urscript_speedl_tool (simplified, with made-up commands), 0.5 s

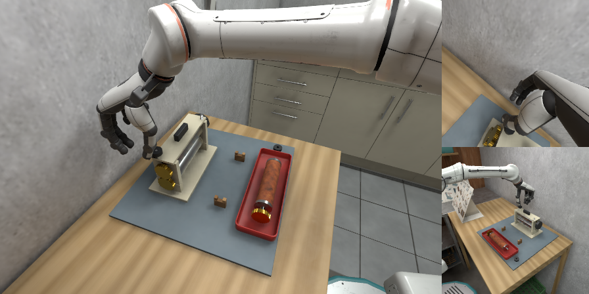R -200 367 409, 0 100 -1, -95 1 30, 41, tips 32 34 176, 34 97 178, 9 97 177, -14 57 94, -30 55 84. Base. Camera 532, 0 67 74, 100 0 0

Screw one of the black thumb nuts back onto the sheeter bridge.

speedl(in_tool([-0.031, -0.017, 0.001, 0.00, 0.00, -0.01]), a=5)
rq_move(180)
set_thumb([-0.016, -0.007, 0.000])
set_index([0.000, 0.000, 0.000])
set_middle([0.000, 0.000, 0.000])
set_ring([0.000, 0.000, 0.000])
set_little([0.000, 0.000, 0.000])
set_base([0.000, 0.000, -0.002])
